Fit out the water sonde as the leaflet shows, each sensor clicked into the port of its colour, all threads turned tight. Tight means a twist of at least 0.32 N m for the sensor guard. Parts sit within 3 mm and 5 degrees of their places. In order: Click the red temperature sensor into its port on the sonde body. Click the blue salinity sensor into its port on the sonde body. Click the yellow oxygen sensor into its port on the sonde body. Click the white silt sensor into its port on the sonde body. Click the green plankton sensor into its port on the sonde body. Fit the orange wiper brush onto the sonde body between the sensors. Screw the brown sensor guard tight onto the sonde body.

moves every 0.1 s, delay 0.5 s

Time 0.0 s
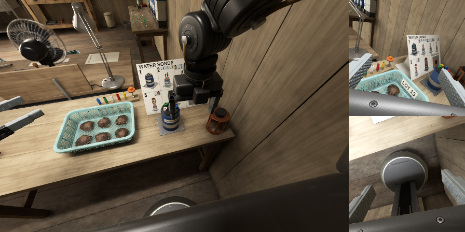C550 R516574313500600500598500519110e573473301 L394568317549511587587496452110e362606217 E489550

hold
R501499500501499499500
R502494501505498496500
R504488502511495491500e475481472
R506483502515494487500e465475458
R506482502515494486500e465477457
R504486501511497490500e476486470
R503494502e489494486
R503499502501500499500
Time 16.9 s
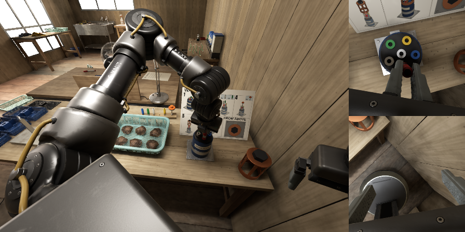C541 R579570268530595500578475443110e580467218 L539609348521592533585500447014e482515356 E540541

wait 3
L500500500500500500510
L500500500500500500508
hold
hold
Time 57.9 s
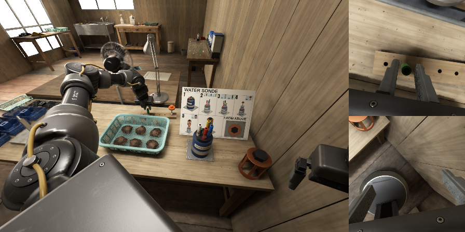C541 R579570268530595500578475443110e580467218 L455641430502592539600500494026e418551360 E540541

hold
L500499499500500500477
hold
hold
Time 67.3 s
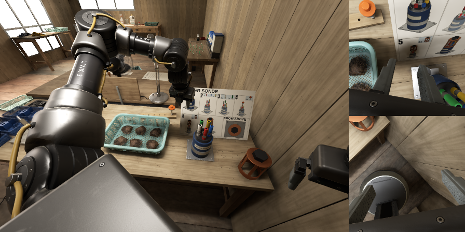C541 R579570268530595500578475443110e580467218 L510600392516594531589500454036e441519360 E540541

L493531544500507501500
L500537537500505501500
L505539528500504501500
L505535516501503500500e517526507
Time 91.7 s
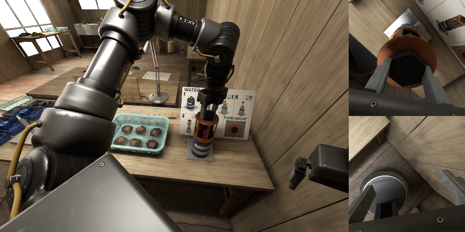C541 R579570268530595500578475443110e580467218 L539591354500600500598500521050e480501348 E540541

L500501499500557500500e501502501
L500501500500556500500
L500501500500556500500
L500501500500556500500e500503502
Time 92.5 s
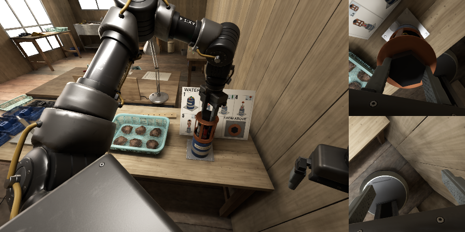C541 R579570268530595500578475443110e580467218 L539591354500600500525500403050e480501348 E540541

L500501500500556500500e500503502
L500501500500556500500
L500501500500557500500
L500501500500552500500
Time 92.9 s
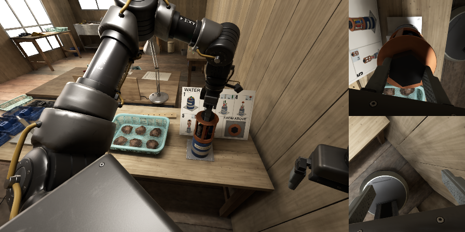C541 R579570268530595500578475443110e580467218 L539591354500600500447500415050e480501348 E540541

L500501500500534500500
hold
hold
L501501500500500500500
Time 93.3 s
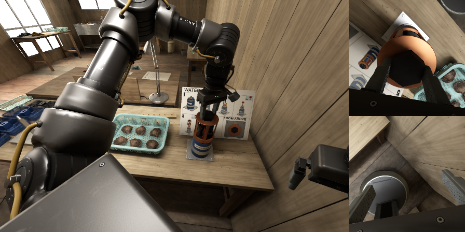C541 R579570268530595500578475443110e580467218 L539591354500600500402500480050e480501348 E540541

hold
L500499500
hold
hold
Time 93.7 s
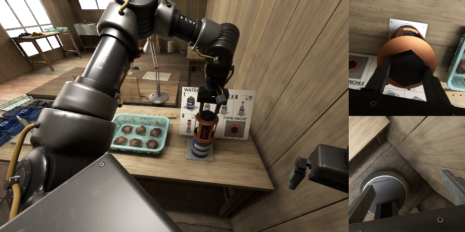C541 R579570268530595500578475443110e580467218 L539591354500600500402500520050e480500347 E540541

hold
hold
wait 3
L500501500500500500515
L501502500500498500500
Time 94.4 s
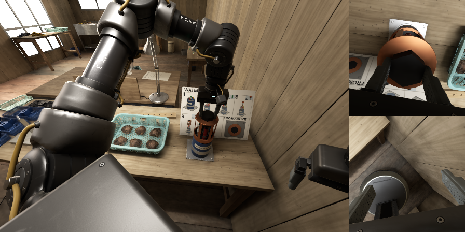C541 R579570268530595500578475443110e580467218 L539591354500600500402500520050e480500347 E540541

L501502500500491500500
L500501500500482500500
L500500500500466500500
L499500500500452500500
L500500500500445500500
L500500500500444500500
L500499500500444500500e499506504
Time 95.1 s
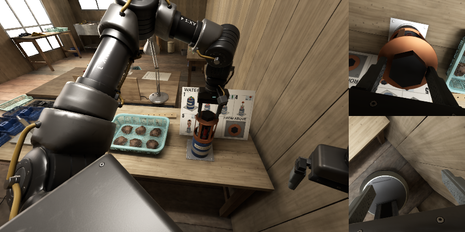C541 R579570268530595500578475443110e579467218 L539592354500600500400500501065e480501348 E540541

L500500500500444500500
L500500500500443500500
L500500500500443500500e499505503
L500500500500443500500e500498499
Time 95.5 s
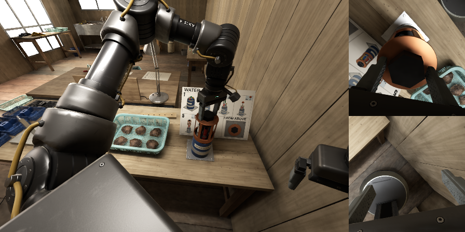C541 R579570268530595500578475443110e580467218 L539592354500600500421500439065e479504350 E540541

L500499499500444500500
L500499499500444500500e500498499
L500500500500444500500e500497498
L500500500500443500500
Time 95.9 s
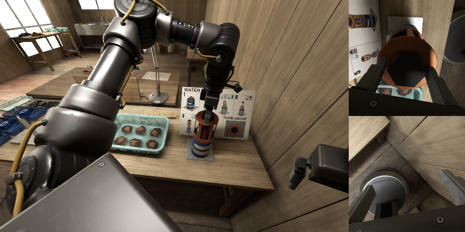C541 R579570268530595500578475443110e580467218 L539592354500600500490500400065e479507352 E540541

L500500500500443500500e500501500
L500500500500444500500e501498499
L500499500500444500500
L500499499500443500500e500500500
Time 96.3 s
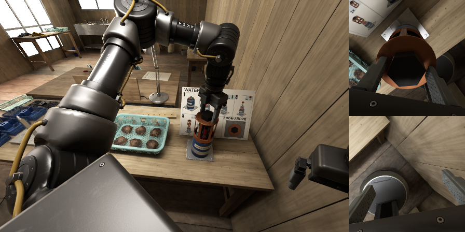C541 R579570268530595500578475443110e580467218 L539592354500600500565500424065e479506351 E540541

L499500500500443500500e501499499
L500500500500444500500
L500500500500444500500e501500500
L500500500500443500500e501498498
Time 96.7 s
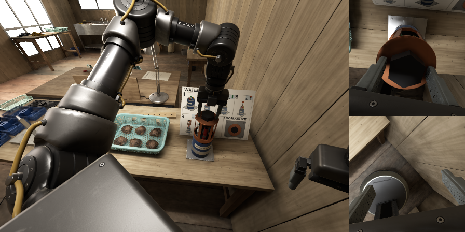C541 R579570268530595500578475443110e580467218 L539592354500600500600500505065e479507352 E540541

L500499500500444500500
L500500499499444500500e500501500
L500500500499445500500e500498499
L500499500500455500500
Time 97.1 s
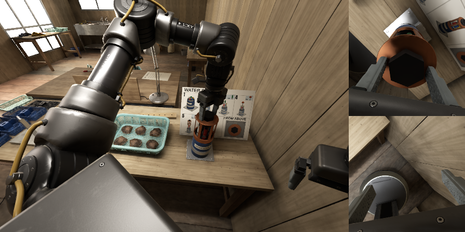C541 R579570268530595500578475443110e580467218 L539592354500600500572500569065e479507352 E540541

L500500500500467500460
L500501500500481500460
L500500500500492500460
L500499499500498500460
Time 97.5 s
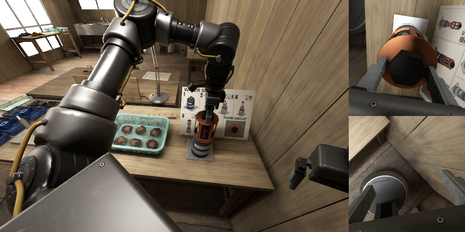C541 R579570268530595500578475443110e580467218 L539591354500600500501500600065e479506352 E540541

L500499499500504500490
L500499499500523500490e501494496
L500499499500543500490
L500499500500554500500
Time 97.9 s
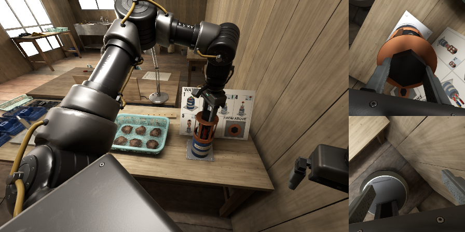C541 R579570268530595500578475443110e580467218 L539591354500600500469500595050e479508352 E540541

L500499500500556500500e501491494
L500499500500557500500
L500499500500556500500
L500499500500556500500
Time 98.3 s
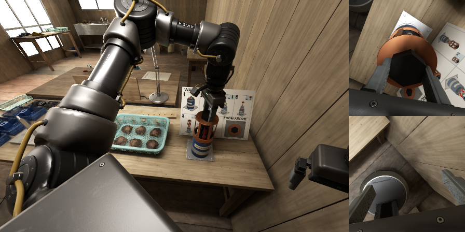C541 R579570268530595500578475443110e580467218 L539591354500600500499500600050e479506351 E540541

L500499500500556500500e500497498
L500499501500556500500
L500499501500557500500e500499500
L500499501500556500500
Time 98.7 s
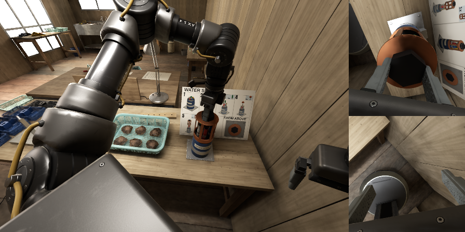C541 R579570268530595500578475443110e580467218 L539591354500600500571500570050e479503349 E540541

L501499501500556500500
L501499501500556499500e499502501
L501499501500556499500
L501499501500557499500e499500500
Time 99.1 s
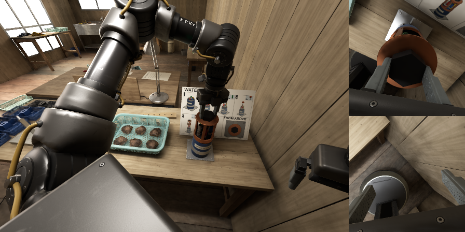C541 R579570268530595500578475443110e580467218 L539592354500600500600500496050e480502349 E540541

L501499500500556499500e499502502
L501499500500556499500
L501499500500556499500e499501501
L502499500500556500500
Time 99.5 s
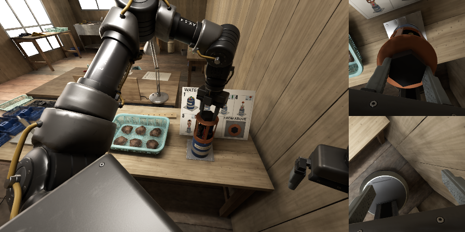C541 R579570268530595500578475443110e580467218 L539592354499600500559500419050e480502348 E540541

L502499500500556500500
L501499500499557500500e499502502
L501499499499557500500
L501499499499556500500
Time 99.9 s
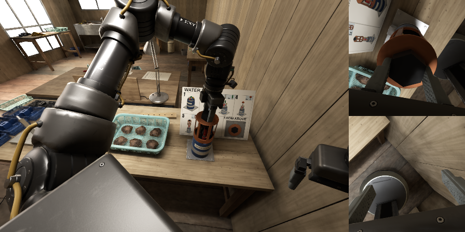C541 R579570268530595500578475443110e580467218 L539592354500600500492500400050e480502348 E540541

L501499499500556500500
L501499499500557500500
L501499499500553500500
L501499499500534500500
